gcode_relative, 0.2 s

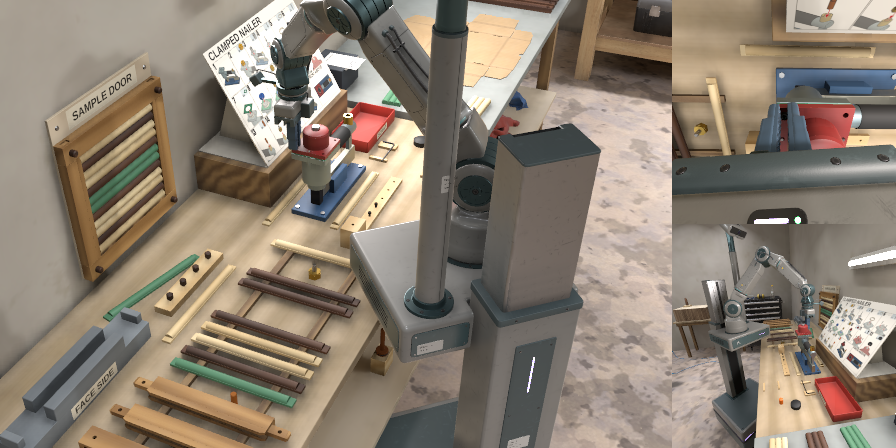R 493 242 190, 0 0 -100, 80 -59 0, 7. Base. Camera -1114 654 1179, 77 -24 -59, -31 -95 -1

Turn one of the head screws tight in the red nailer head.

G91 G1 X-2.1 Y1.4 Z0.0 A0.2 B-0.1 C22.9 S22.1
